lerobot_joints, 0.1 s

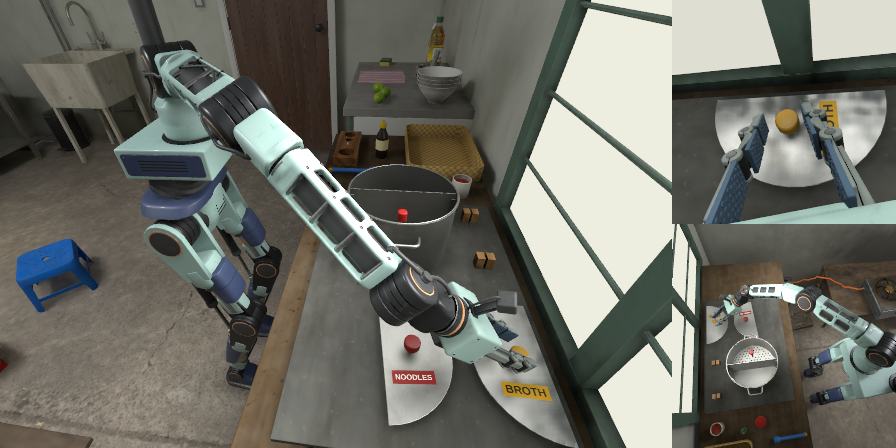R joints 50 86 21 40 -139 -37 -94, 728 -416 69, 75 15 -64, 19 -98 0, 44. Torso joints 425. Base. Camera 462 -736 587, -8 78 -63, 100 9 -3
{"j1.pos": 50.4, "j2.pos": 85.9, "j3.pos": 21.0, "j4.pos": 40.0, "j5.pos": -139.3, "j6.pos": -37.0, "j7.pos": -93.9, "grip.pos": 32, "t1.pos": 425.0, "forward.pos": 0.0, "left.pos": 0.0, "turn_left.pos": 0.0}

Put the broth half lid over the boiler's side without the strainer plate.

{"j1.pos": 48.2, "j2.pos": 90.1, "j3.pos": 19.7, "j4.pos": 32.9, "j5.pos": -139.5, "j6.pos": -38.6, "j7.pos": -91.8, "grip.pos": 32, "t1.pos": 425.1, "forward.pos": 0.0, "left.pos": 0.0, "turn_left.pos": 0.0}
